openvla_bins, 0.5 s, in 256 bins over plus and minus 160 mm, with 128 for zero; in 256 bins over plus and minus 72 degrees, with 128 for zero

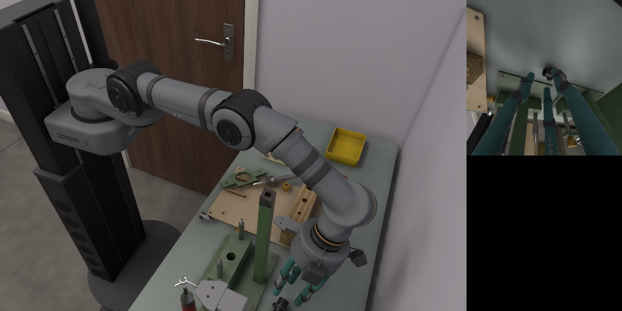R 127 301 769, -24 74 63, 62 62 -49, 44. Base. Camera 805, 0 -73 -68

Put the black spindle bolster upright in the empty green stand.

129 131 129 131 144 137 94 128 128 128
